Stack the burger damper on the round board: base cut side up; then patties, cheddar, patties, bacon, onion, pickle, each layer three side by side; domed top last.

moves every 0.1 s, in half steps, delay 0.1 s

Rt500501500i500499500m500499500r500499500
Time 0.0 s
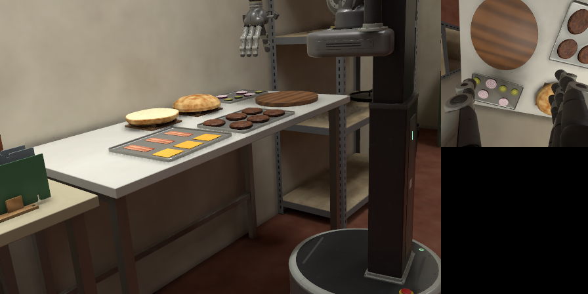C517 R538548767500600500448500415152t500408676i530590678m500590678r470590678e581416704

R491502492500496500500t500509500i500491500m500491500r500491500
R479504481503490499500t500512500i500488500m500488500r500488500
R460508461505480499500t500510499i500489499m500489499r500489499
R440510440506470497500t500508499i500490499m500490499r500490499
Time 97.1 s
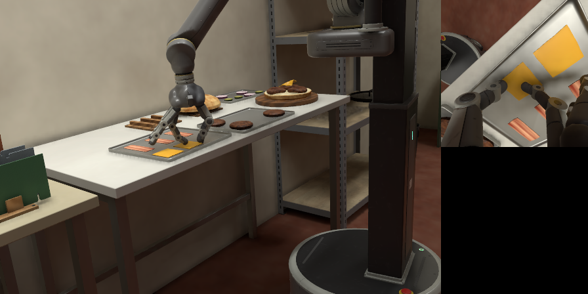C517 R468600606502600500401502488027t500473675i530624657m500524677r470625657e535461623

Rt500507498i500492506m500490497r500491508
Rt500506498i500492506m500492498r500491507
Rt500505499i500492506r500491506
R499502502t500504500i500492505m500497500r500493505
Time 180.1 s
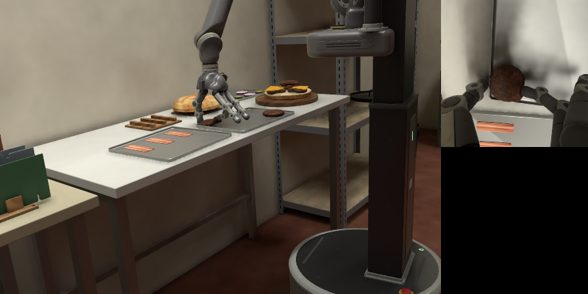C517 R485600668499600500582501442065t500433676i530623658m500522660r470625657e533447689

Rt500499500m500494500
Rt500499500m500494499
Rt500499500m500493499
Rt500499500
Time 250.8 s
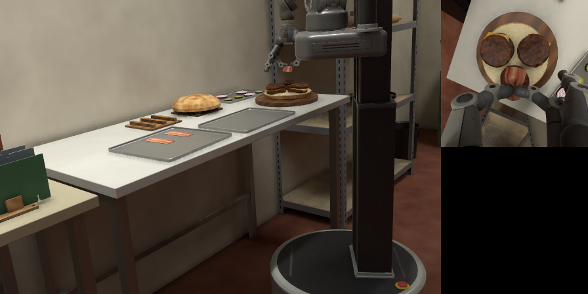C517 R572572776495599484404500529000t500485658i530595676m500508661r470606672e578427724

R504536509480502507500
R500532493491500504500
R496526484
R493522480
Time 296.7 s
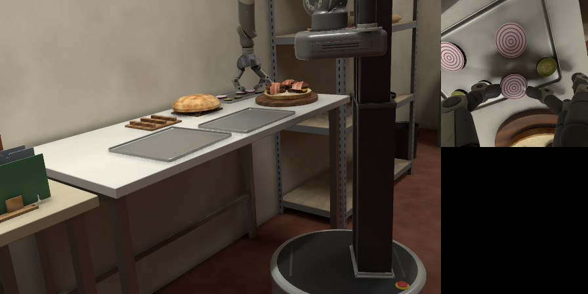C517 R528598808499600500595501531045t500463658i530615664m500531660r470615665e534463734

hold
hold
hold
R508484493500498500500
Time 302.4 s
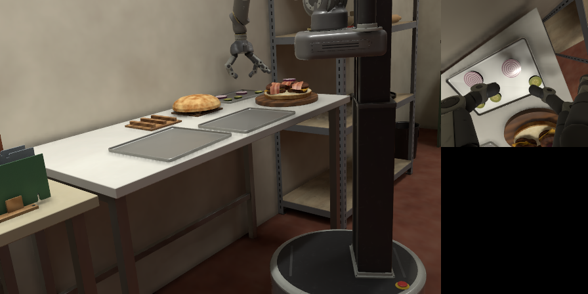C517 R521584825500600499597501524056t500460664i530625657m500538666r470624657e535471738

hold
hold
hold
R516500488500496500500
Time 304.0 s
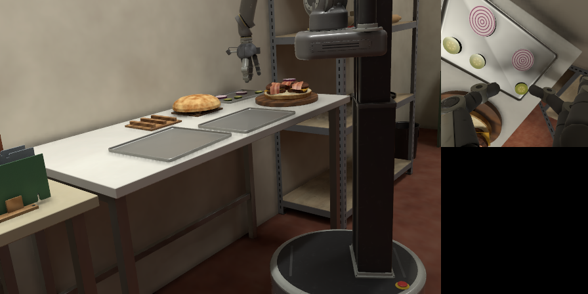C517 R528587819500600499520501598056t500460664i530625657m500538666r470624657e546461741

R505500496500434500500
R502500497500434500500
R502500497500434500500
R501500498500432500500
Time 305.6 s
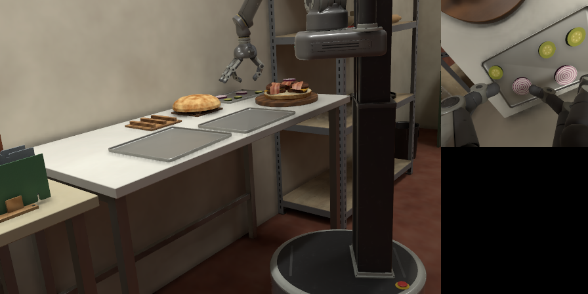C517 R527587821501600501405501468056t500460664i530625657m500538666r470624657e562461748

R489500507500434500500
R491500508500434500500
R488500509500434500500
R481500517500434500500
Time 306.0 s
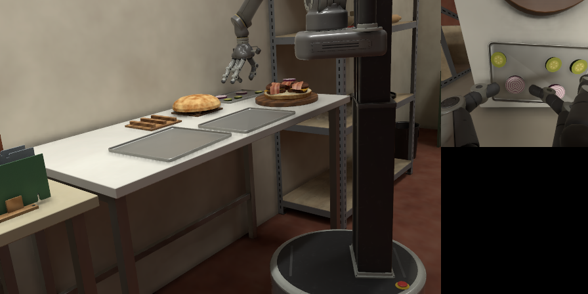C517 R525587822501600501433501426056t500460664i530625657m500538666r470624657e564464750

R476500521500438500500
R478502518500452500500
R483500513500468500500
R489500507500484500500
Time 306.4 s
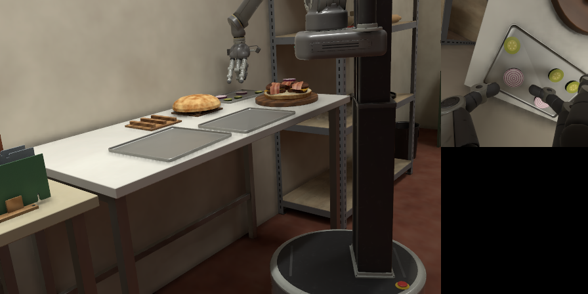C517 R520587826501600501473501404056t500460664i530625657m500538666r470624657e565469752

R496500502
hold
hold
R487498490502506501500
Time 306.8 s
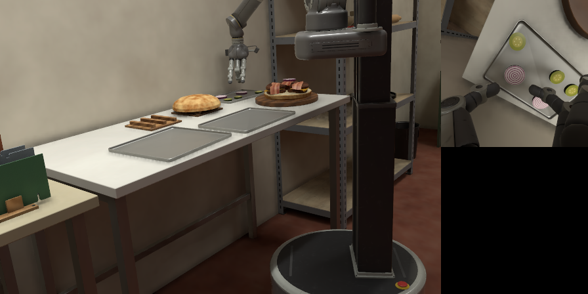C517 R519588827501600501480501402056t500460664i530625657m500538666r470624657e564471753

R469498478501514503500
R445500459501524503500
R427500447502532504500
R417498439501534505500
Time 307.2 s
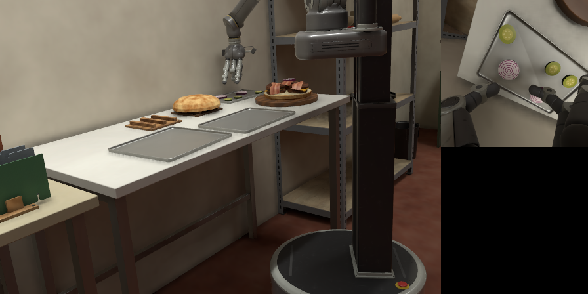C517 R512587823499600502469501405056t500460664i530625657m500538666r470624657e561469751

R423498442501532505500e466480478
R442498457502526504500
R461500471501518503500
R481500485
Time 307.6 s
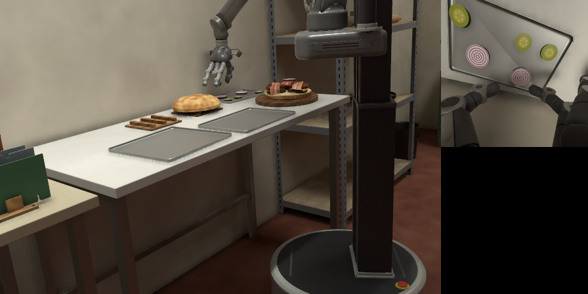C517 R496587811497600504448502415056t500460664i530625657m500538666r470624657e553464746

hold
hold
hold
hold
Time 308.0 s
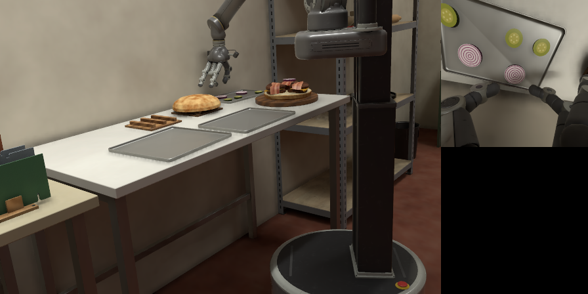C517 R493587809496600504445501417056t500460664i530625657m500538666r470624657e551464745

hold
R500500500
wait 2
R498520499
R497542501
R497558501
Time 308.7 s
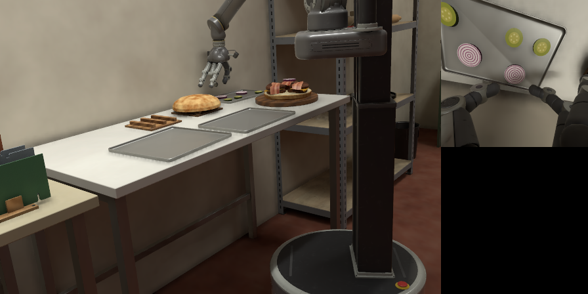C517 R493589809496600504445501417056t500460664i530625657m500538666r470624657e551465745

R497560501
R498550499
R498532499
R498514499
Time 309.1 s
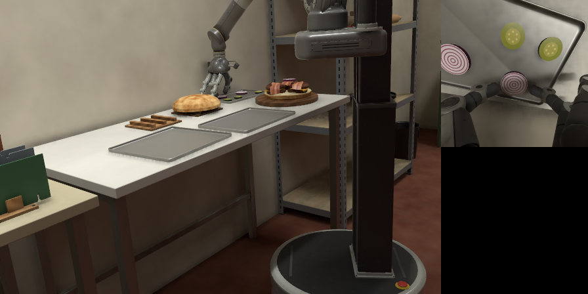C517 R493601809496600504445501417056t500460664i530625657m500538666r470624657e549473748

Rt500502498m500496494
R500504500t500505494m500496494
R500508500m500496495
R500508500
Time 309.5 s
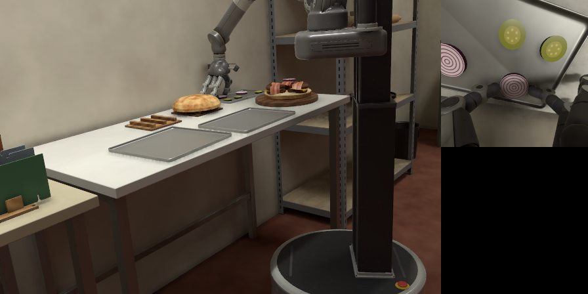C517 R493603809496600504445501417050t500461662i530625657m500535662r470624657e548475748

R500506500
Rt500499504i500499501m500497499r500499501
R500504500t500502503i500493506m500493498r500493506
Rt500503501
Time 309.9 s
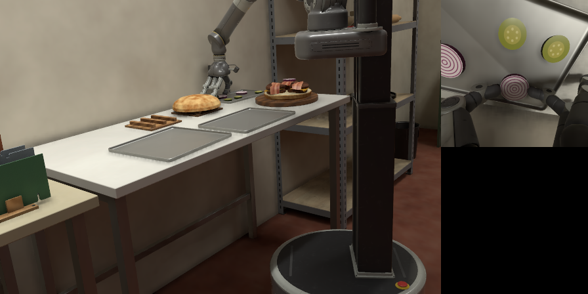C517 R493604809496600504445501417049t500462659i530624657m500534660r470624657e548476748

Ri500492506r500492506
Rt500504499i500492506m500495499r500492506
Ri500492506m500495499r500492506
Ri500492505r500492505
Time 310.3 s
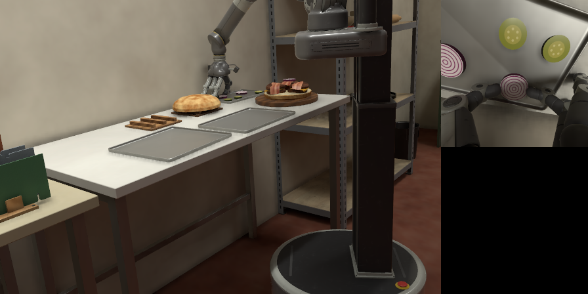C517 R493604809496600504445501417046t500463660i530616664m500532659r470615665e548476748

R501502498t500503499i500492505m500496500r500492505
R502502501t500502499i500492505m500497500
R502502501i500492505
R502500501t500502498i500495503r500499500
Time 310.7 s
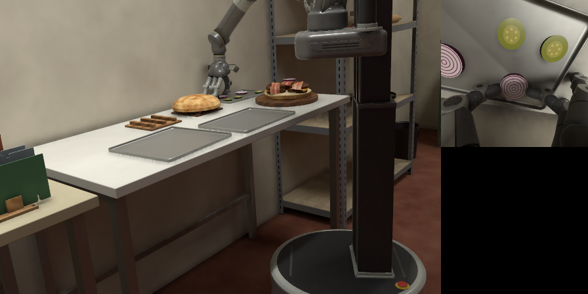C517 R492604809496600503445500417045t500463660i530612667m500532660r470608670e549476748

Ri500497502m500497499r500502499
R502500501i500500501r500504498
R502498501i500501500m500498499r500504498
R500498500t500501500i500501499r500503498
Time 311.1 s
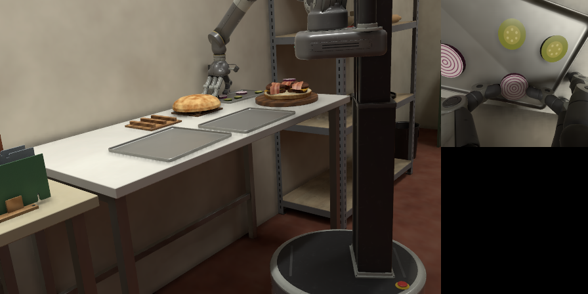C517 R493604809496600503445500417045t500463659i530611668m500532660r470609669e549475748

R498498499i500503498
R500496500i500502499r500502498
R500494500i500501499
R500494500i500503497m500498500
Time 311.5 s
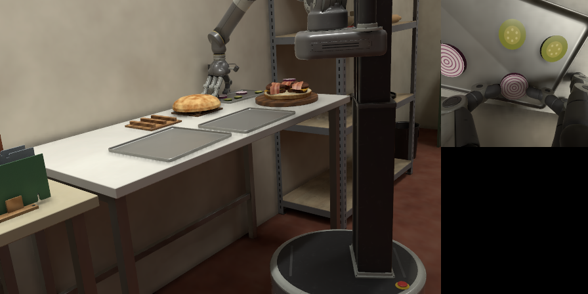C517 R493603809496600504445501417045t500463659i530614666m500532660r470612667e549475748

R500494500i500504496r500501499
R500492500t500501499i500513490m500502501r500511492
R500484500
Ri500509492r500509493
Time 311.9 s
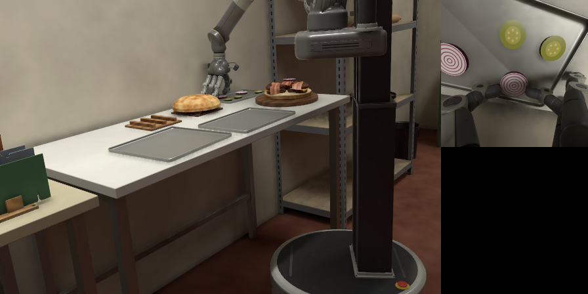C517 R493602809496600504445501417043t500464658i530614666m500530660r470616664e549474748

Ri500505496
R500500500i500505496m500501500r500501499
R500500500t500498501i500503497m500503501
R500498500500508500500t500496505i500503497m500506506
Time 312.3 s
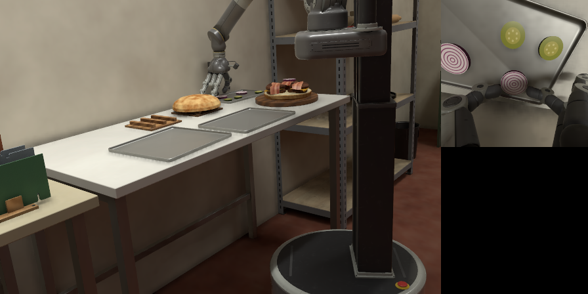C517 R493600809496600504445501417044t500465658i530622660m500532660r470624657e549473747

R500496500498518499500
R498490499498534496500r500502498
R498486499496548495500t500499501m500501501
R498486499496550495500
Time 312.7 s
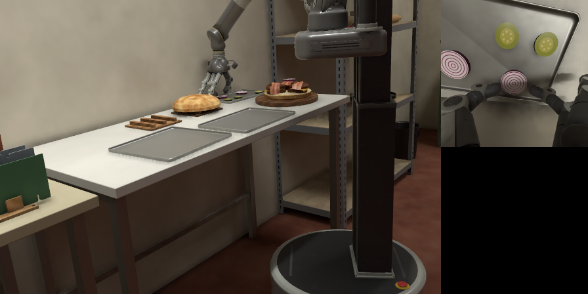C517 R493599809498600503433501426054t500461662i530624657m500538666r470623658e547472746

R500488500498548496500
R502504501497534498500
R500522500498518499500t500499500
R502532501498508499500
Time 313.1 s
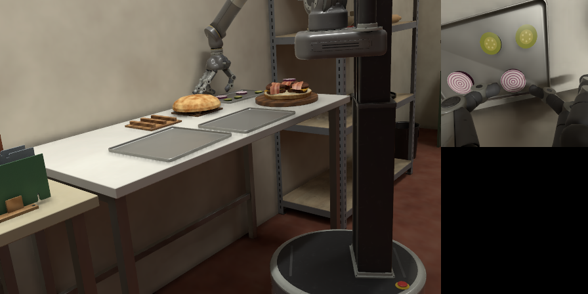C517 R492597809501600501412501452054t500460663i530624657m500538666r470623659e544473745

R500528500500502500500t500499501
R500516500
Rt500501499m500498497r500502498
R501504498t500505494m500495494
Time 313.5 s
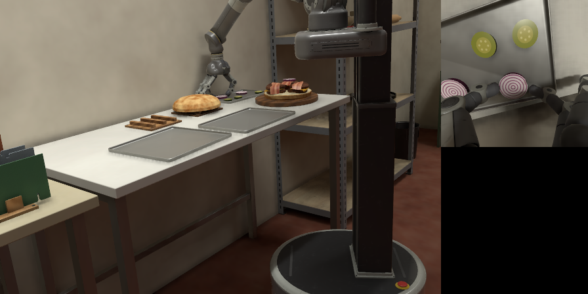C517 R493603809501600500410501456056t500459664i530624657m500538666r470623659e542477746

R500508500m500495495
R500508500
R500508500t500501500m500501500
Rt500500504i500498502m500497499r500501499
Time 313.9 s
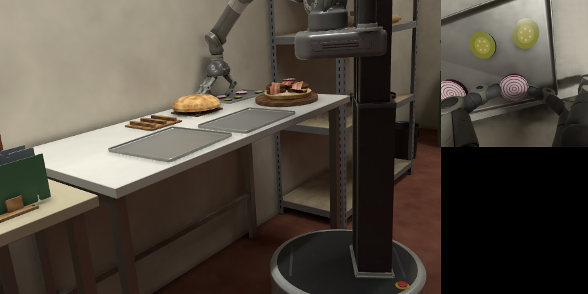C517 R493604809501600501410501456047t500463658i530624657m500534660r470622659e542478746

Rt500502502i500493506m500493498r500497503
Rr500493505
Rt500503499i500492506r500492506
Ri500492506m500494499r500492506
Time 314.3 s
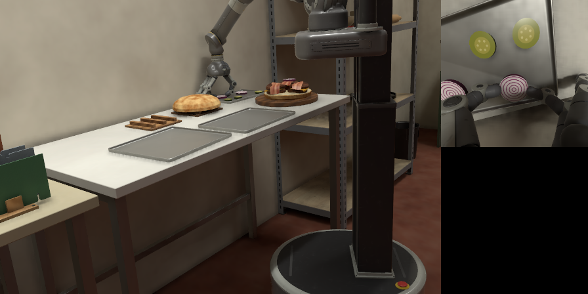C517 R493605809501600501410501456046t500463660i530619662m500532659r470618663e542478746

Rt500503499i500492506r500492505
Ri500492505m500495499r500492505
Rt500503498i500492505m500496499
R503504499t500502498m500497499r500493504
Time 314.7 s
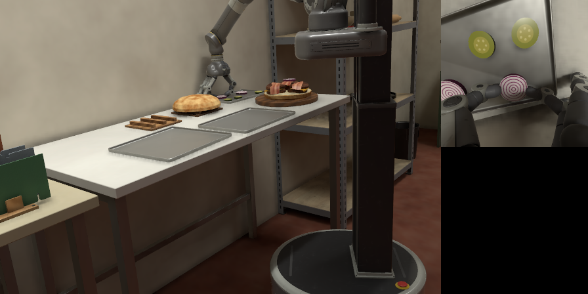C517 R492604809501600501410501456044t500463659i530613667m500531660r470611668e542478746

R504502500i500493504r500495503
R504500500i500495503m500498500r500497502
Ri500498501r500499500
R503500499i500501500r500501499
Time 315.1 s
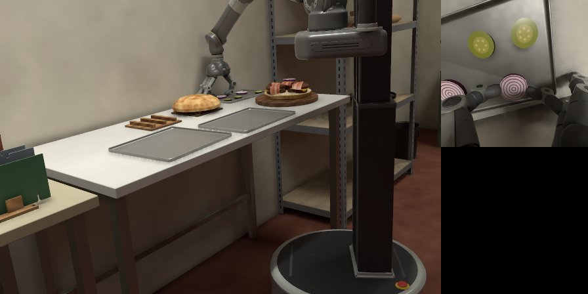C517 R492604809500600500410500456044t500463658i530609668m500531660r470609669e543478746

Ri500502499r500502499
R502498501t500501500i500502499r500503498
R500496500i500502499
Ri500502499r500502499
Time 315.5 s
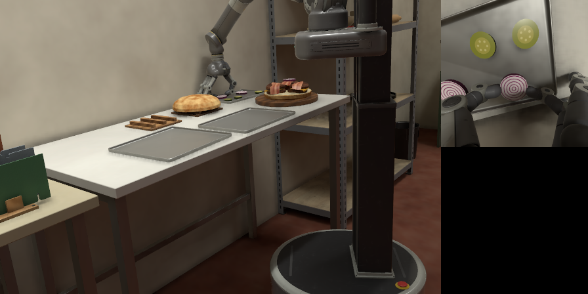C517 R493604809501600500410501456045t500464658i530611667m500532660r470611668e543478746

R500496500i500501499r500502499
R500494500i500502498
R500492500i500501499
R500492500r500501499
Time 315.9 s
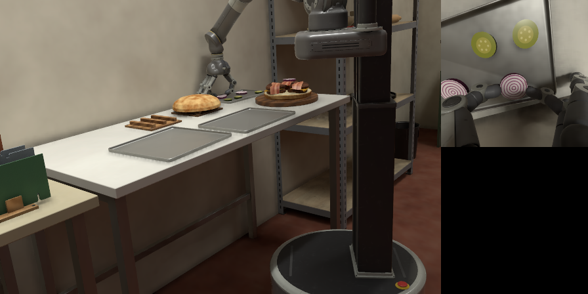C517 R493603809501600501410501456045t500463658i530613666m500531660r470613666e543477746

R500488500m500498499
R500480500t500501499i500501499
R500476500r500502499
R500476500
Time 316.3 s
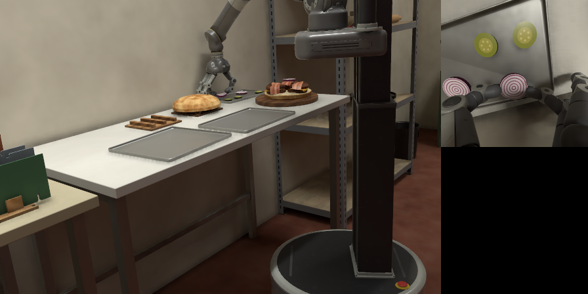C517 R493600809501600501410501456044t500463658i530614665m500531660r470614665e543475745

R501484498i500501499r500501499
hold
hold
R508484493i500501500
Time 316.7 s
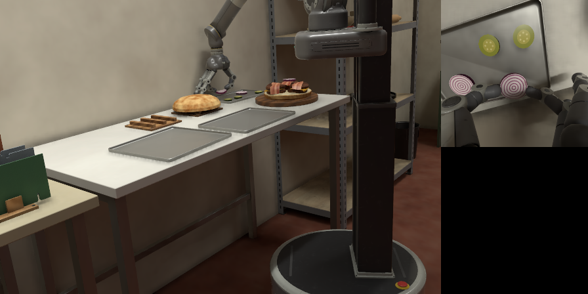C517 R493597809501600501410501455044t500463658i530615664m500531660r470615664e543472744

R521466484
R537450471500502500500r500501500
R554446457
R565452447i500501499
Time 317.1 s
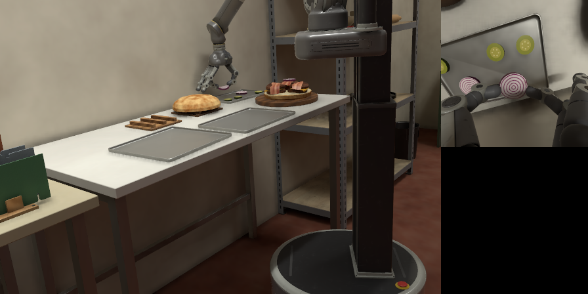C517 R497590805501600501410501456044t500463658i530617664m500531660r470616664e547463742

R575464442498502499500r500502499
R577474438r500503497
R579478439497502501500i500499500
R577478438497502501500
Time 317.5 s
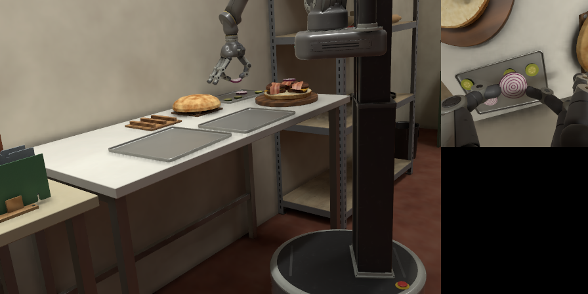C517 R513582793501600501410501457044t500463658i530617663m500531660r470618663e556445736

R576476440498502499500
R576478440498502499500i500501500
R577478438498502499500
R577478438498502499500
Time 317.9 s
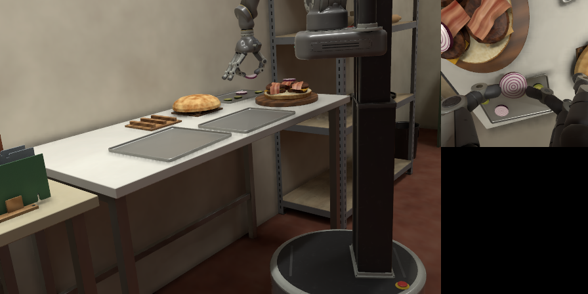C517 R530577779500600501409500458044t500463658i530617663m500531660r470615665e567432727

R579478439498502499500
R574478443498502499500i500501499
R567482448498502499500
R547494462498502499500
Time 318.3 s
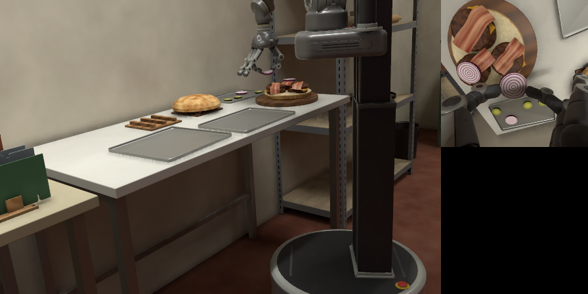C517 R547572766500600501409500460044t500463658i530617664m500531660r470615665e576422717

R529506477i500499501
R512508491
Ri500499501
Ri500501499
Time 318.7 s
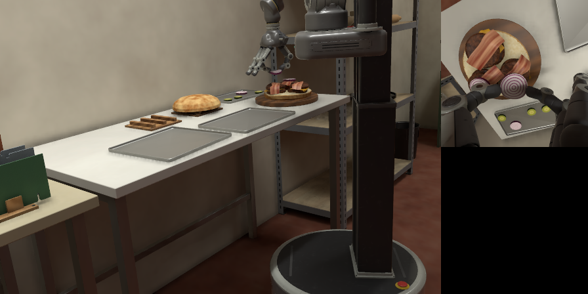C517 R554572760500600500408500460044t500463658i530617663m500531660r470615665e579419714

Ri500502498
R500502500
R500518500i500499501
R499534497
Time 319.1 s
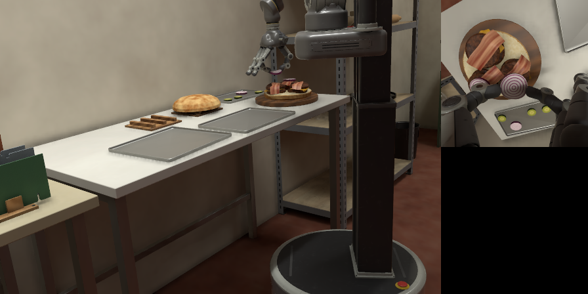C517 R554572760500600500408500460044t500463658i530618662m500531660r470615665e579419714

R499544497
R499544497i500501499
R500536500
R500524500
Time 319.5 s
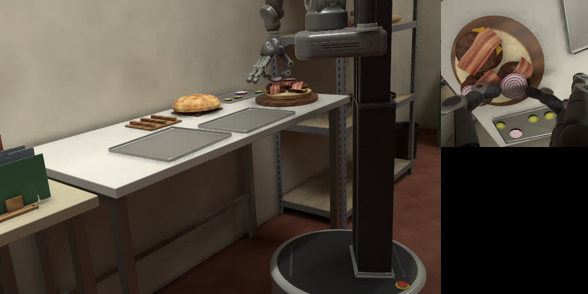C517 R554581759500600499408500460044t500463658i530617664m500531660r470615665e576424720

R500512500i500499500
Rt500501500i500498501m500499500r500505496
Rt500501501i500501499m500500501r500508493
R501498498t500499503i500505496m500504503r500509493
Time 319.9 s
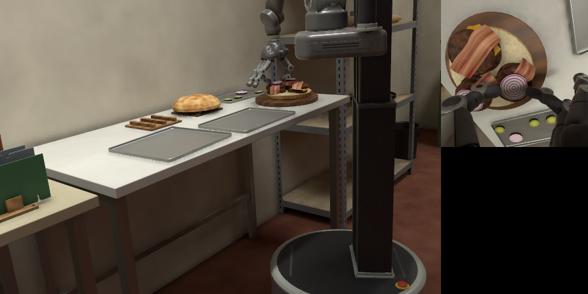C517 R554584760500600500408500460045t500463658i530617663m500531660r470615665e575426723

R500496500t500498503i500508494m500506504r500509492
Rt500497503r500505496
R500498500r500503497
hold
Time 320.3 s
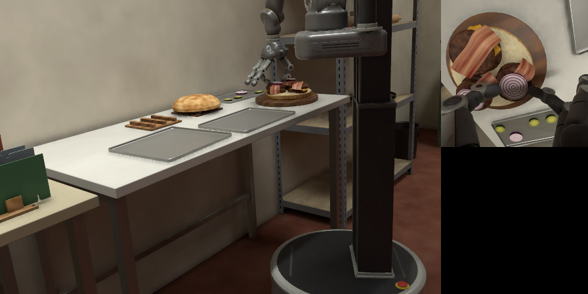C517 R554584760500600500408500460052t500461661i530624657m500537664r470624658e575426723

hold
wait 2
R498482499
R498460499t500499502m500501502
R500438500502500501500
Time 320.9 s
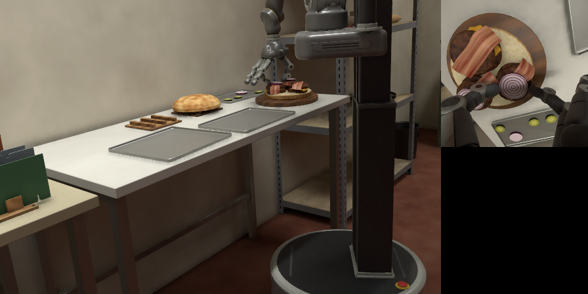C517 R554582760500600500408500460054t500460662i530625657m500537664r470625657e576425721

R499430502500502500500
R494448510500512500500
R486478524499522502500
R477500544497536501500
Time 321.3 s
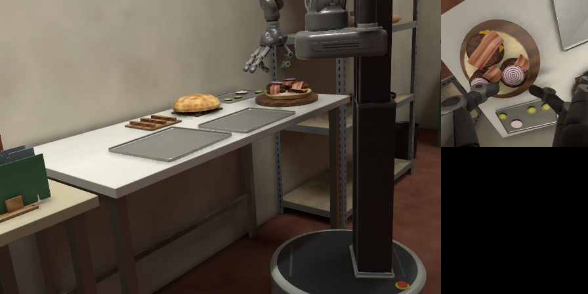C517 R554569760500600501407500464056t500459664i530625657m500538666r470625657e579418712

R471510559498550499500
R464514567500560500500
R462514570500564500500
R463514573501564498500
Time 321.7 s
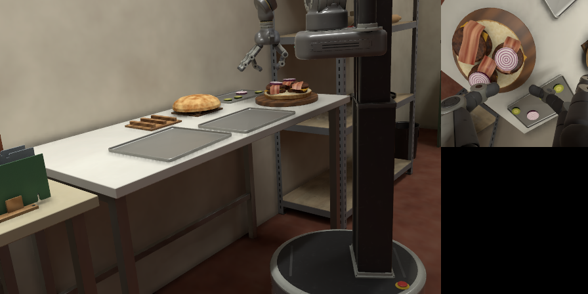C517 R547570772500600500400500499056t500459664i530625657m500538666r470625657e573423718

R462514575501564498500
R460514574502564501500
R461512572502564501500
R464512571502564501500
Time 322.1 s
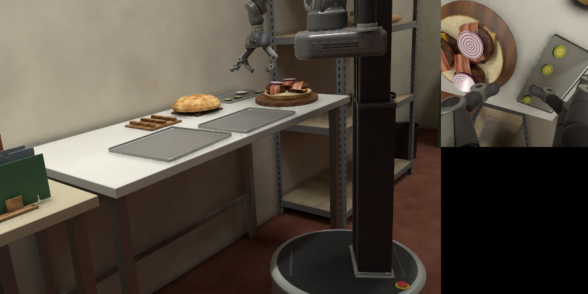C517 R539574789500600499412501548056t500459664i530625657m500538666r470625657e563432727

R463514573502564501500
R463514573500564500500
R461514572500564500500
R461514572503564499500
